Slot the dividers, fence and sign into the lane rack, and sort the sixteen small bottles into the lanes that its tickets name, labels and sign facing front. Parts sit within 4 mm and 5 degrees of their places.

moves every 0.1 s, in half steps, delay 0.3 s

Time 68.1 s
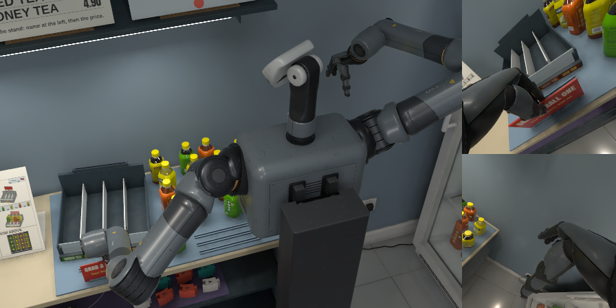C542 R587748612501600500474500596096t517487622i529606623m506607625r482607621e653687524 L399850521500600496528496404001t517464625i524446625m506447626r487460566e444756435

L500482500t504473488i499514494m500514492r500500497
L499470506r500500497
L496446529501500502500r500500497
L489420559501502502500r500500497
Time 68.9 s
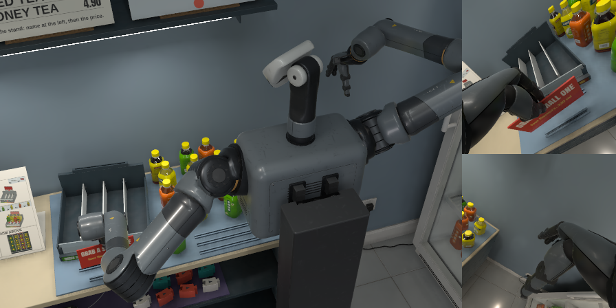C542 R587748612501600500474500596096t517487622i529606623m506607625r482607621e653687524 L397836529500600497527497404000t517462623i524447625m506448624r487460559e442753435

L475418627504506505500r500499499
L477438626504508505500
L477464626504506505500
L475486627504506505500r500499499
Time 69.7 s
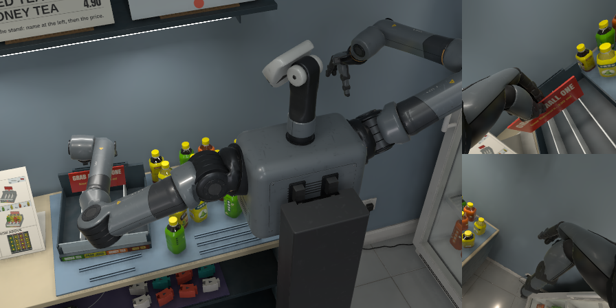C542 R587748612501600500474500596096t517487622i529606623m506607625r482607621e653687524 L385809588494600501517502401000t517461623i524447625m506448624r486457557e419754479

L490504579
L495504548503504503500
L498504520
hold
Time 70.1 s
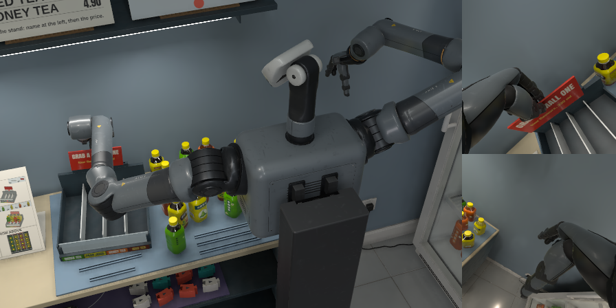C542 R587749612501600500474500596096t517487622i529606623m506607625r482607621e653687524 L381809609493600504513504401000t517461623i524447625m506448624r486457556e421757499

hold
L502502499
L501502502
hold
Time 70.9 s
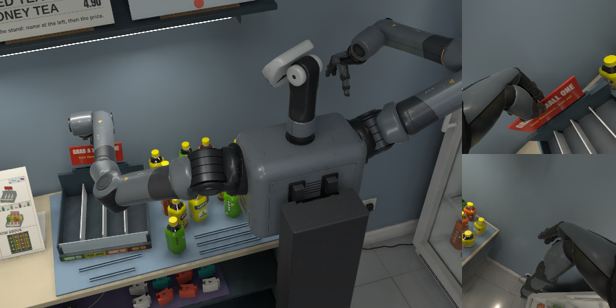C542 R587749612501600500474500596096t517487622i529606623m506607625r482607621e653687524 L380810613492600505512505401000t517461623i524447625m506448624r486457556e422758506

L501506504497502500500
hold
hold
hold
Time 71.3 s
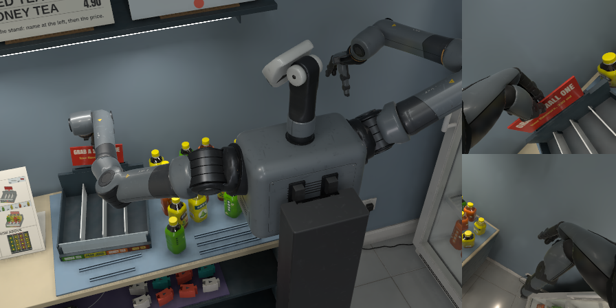C542 R587748612501600500474500596096t517487622i529606623m506607625r482607621e653687524 L380812615492600502509503400000t517461623i524447625m506448624r486457556e423758510

hold
hold
L499502498
L499504498502502499500
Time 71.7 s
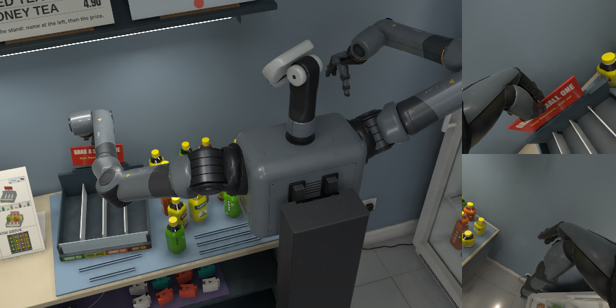C542 R587748612501600500474500596096t517487622i529606623m506607625r482607621e653687524 L381812615492600502508503400000t517461623i524447625m506448624r486457556e423758511

L499506498
L500508500
L500506503
L499502508
L498500510
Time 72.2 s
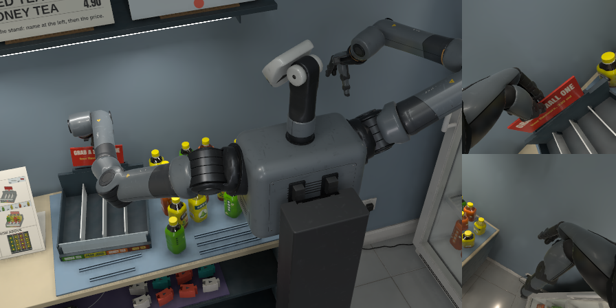C542 R587748612501600500474500596096t517487622i529606623m506607625r482607621e653687524 L380814615493600503508503400000t517461623i524447625m506448624r486457556e424758511

L499502508
L500502500
L501504494
L501504492
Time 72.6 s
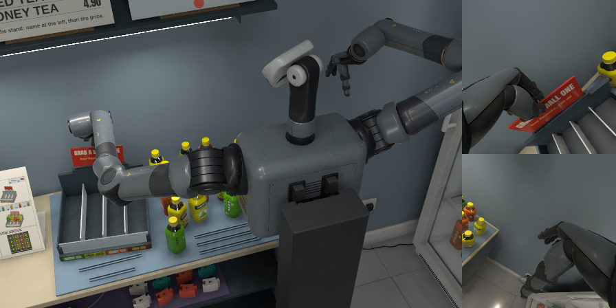C542 R587748612501600500474500596096t517487622i529606623m506607625r482607621e653687524 L380814616493600503508503400000t517461623i524447625m506448624r486457556e424758513

L503504495500500497500
L504504499
L498506501501500494500i499516493m500513493
L494508499501500492500
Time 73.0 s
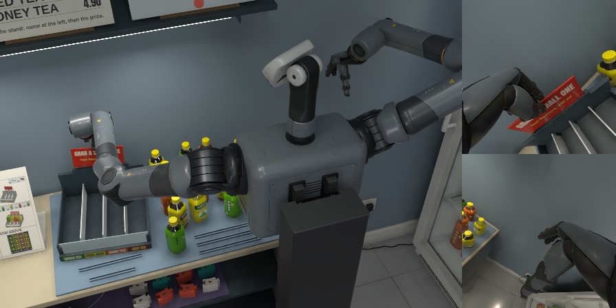C542 R587748612501600500474500596096t517487622i529606623m506607625r482607621e653687524 L380815616493600503508503400000t517461623i524447625m506448624r486457556e424758512

L494510499501500492500
L496510498501500494500
L496510498
L496510498500500497500
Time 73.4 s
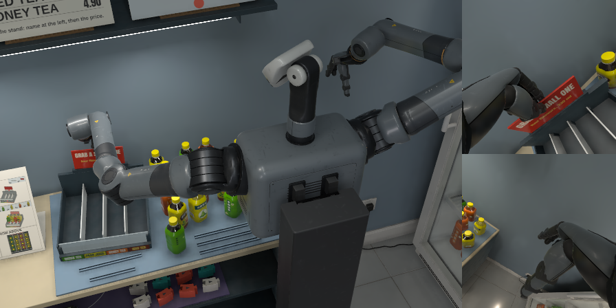C542 R587749612501600500474500596096t517487622i529606623m506607625r482607621e653687524 L380817616498600503508503400000t517462623i524447625m506448624r486457556e425759514

L497508497
L499504498500500497500
hold
hold
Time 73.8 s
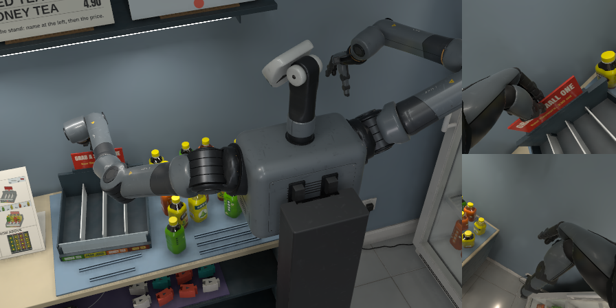C542 R587748612501600500474500596096t517487622i529606623m506607625r482607621e653687524 L379819615500600504508504400000t517462623i524447625m506448624r486457556e426759515

hold
L500502500t502484494i499510496m500508496
L500504500t500497499i500502499m500501499
Lt500501500i500499500m500499500
L500500500t500501500i500498500m500498500
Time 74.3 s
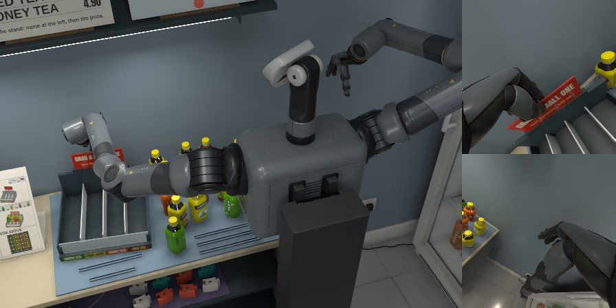C542 R587748612501600500474500596096t517487622i529606623m506607625r482607621e653687524 L379819615501600504508504400000t517462623i524447625m506448624r486457556e426759516

L500488500t500501500i500498500m500498500
L501476502t500502500i500498500m500498500
L511462504t500507500i501492500m500492500r500501503
L526456507498502501500t500512500i501487500m500487500r500501505
R502500499 L554468515497504503500t500516500i501486500m500484500r500501505
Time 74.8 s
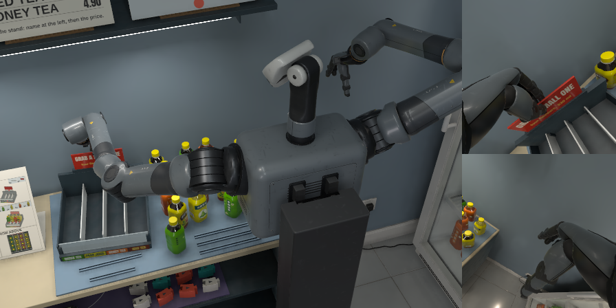C542 R587749612501600500474500596096t517487622i529606623m506607625r482607621e653687524 L379819615501600504508503400003t517464623i524444625m506445625r486457556e426758516

L583488528498506501500t500511500i501488500m500487500r500501505
L602500535497508500500r500501505
L613506539497510500500r500501504
L616528540497512500500
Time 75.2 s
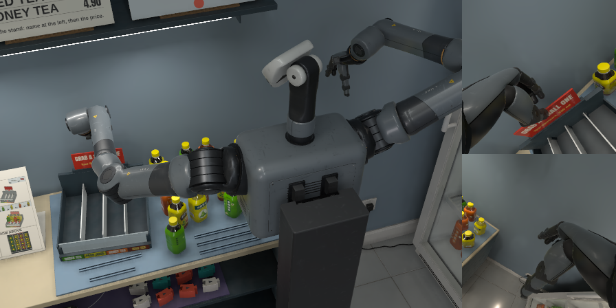C542 R587748612501600500474500596096t517487622i529606623m506607625r482607621e653687524 L385811617500600503507503400027t517476624i525432625m506432625r487458561e424758513

L614550538498510501500
L603568534498508501500
L587574530500506500500
L558560520500504500500
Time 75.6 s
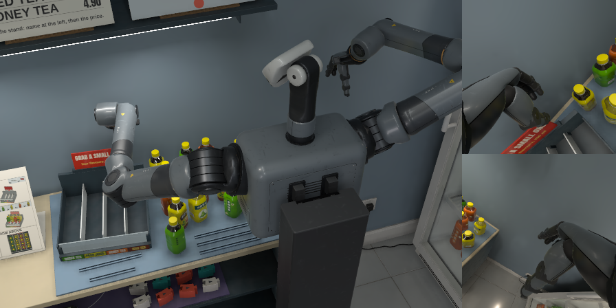C542 R587749612501600500474500596096t517487622i529606623m506607625r482607621e653687524 L408813625500600501499501400040t517481623i526425625m506425625r487460566e427762515

L529538510
L510518502
hold
hold
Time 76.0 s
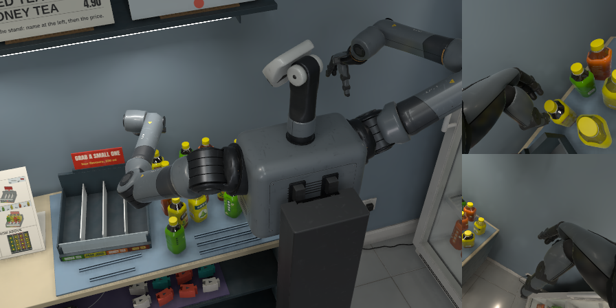C542 R587749612501600500474500596096t517487622i529606623m506607625r482607621e653687524 L428828632500600500495500400040t517481623i526425625m506425625r487460566e436770520

hold
L497516500t500497500i500503500m500503500
L497532500499500498500t500491500i499509500m500508500
L498530501t500488500i499512500m500512500
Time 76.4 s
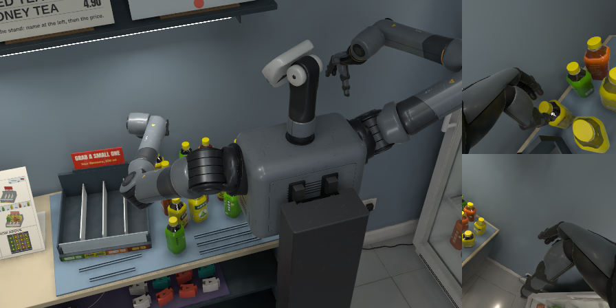C542 R587748612501600500474500596096t517487622i529606623m506607625r482607621e653687524 L428830632500600500495500400040t517481623i526425625m506425625r487460566e436770520

L498518501t500497500i500502500m500501500
L500510500t501489497i500505498m500505498r500500499
Lt502480493i499509496m500508496r500500497
Lt503474490i499514496m500512495
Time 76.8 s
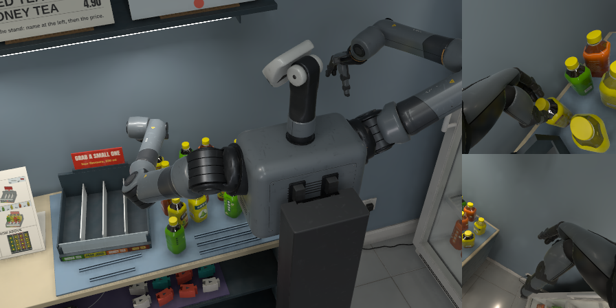C542 R587749612501600500474500596096t517487622i529606623m506607625r482607621e653687524 L428835632501600499495499400025t517474624i525433625m506432625r487460566e437771521

L500498500t503476491r500500497
L500494500i499514496m500511496r500500497
L500490500t503477492
L500480500500498500500r500500497
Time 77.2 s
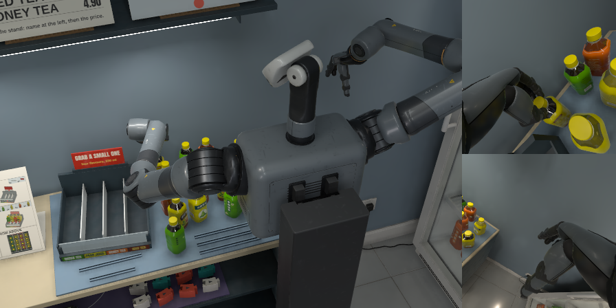C542 R587749612501600500474500596096t517487622i529606623m506607625r482607621e653687524 L428836632501600499495499400019t517469622i525434624m506435623r487460563e438771522

L500466500500494500500
L500440500500478500500r500499497e484490487
L502412499500458500500
L502398499500442500500
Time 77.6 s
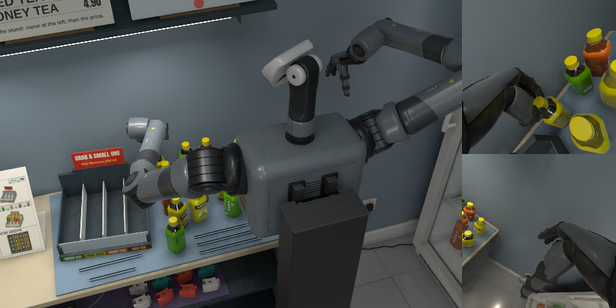C542 R587749613501600500474500596096t517487622i529606623m506607625r482607621e653687524 L428834632501600499495499400019t517470623i525434624m506435624r487460560e437771521

L499394496500430500500r500499499
L488396482500426500500
L475400466500424500500
L459422443498424501500
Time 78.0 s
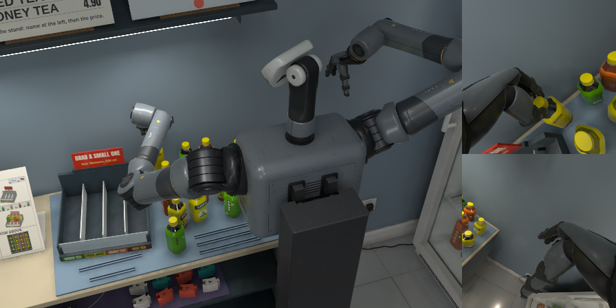C542 R587749612501600500474500596096t517487622i529606623m506607625r482607621e653687524 L428816632501600499529499404019t517470623i525434624m506435624r487459558e435770519

L445444426498424501500
L441474422498424501500
L446498428498426501500
L459530441497436500500
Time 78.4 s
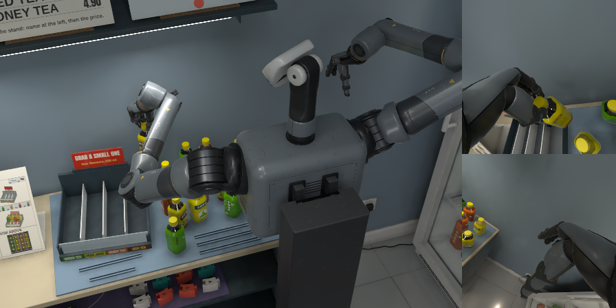C542 R587749613501600500474500596096t517487622i529606623m506607625r482607621e653687524 L423798625501600500571499429019t517469623i525434624m506435624r487458557e435770519

L470554457497446500500
L482570476497466500500e513518494
L493574488e510514490
L496556493498496501500e507512489
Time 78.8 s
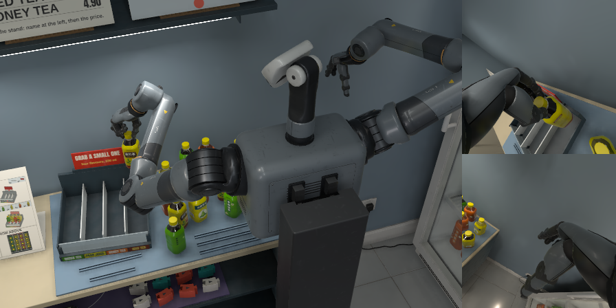C542 R587748612501600500474500596096t517487622i529606623m506607625r482607621e653687524 L411797610501600500597499475019t517469623i525434624m506435624r487458557e436773517

L499536496e505508493
L500516497500500500500
L502502499
hold
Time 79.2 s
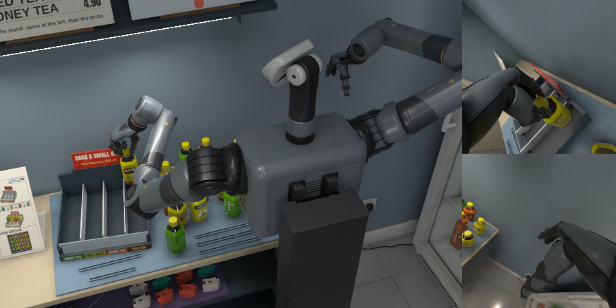C542 R587749612501600500474500596096t517487622i529606623m506607625r482607621e653687524 L408813606501600499600499491019t517469623i525434624m506435624r487458557e439777515

hold
hold
hold
hold
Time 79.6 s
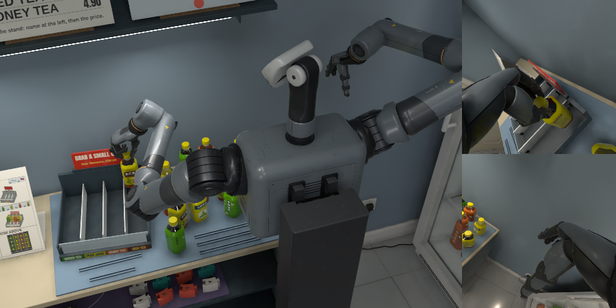C542 R587749612501600500474500596096t517487622i529606623m506607625r482607621e653687524 L408814606501600499600499491019t517469623i525434624m506435624r487458557e439777515

L502494499
hold
hold
hold
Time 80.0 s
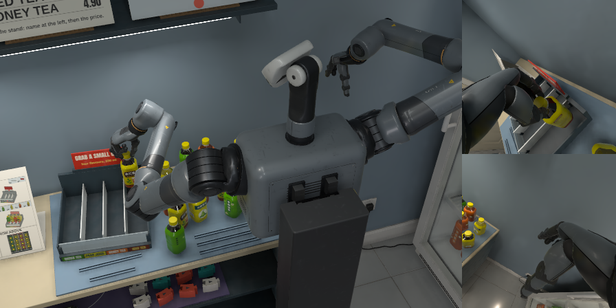C542 R587749612501600500474500596096t517487622i529606623m506607625r482607621e653687524 L408814606501600499600499491019t517469623i525434624m506435624r487458557e439777515

L503518500501506502500
L506538501500510503500
L504552499500508503500
L501552502
L500550503
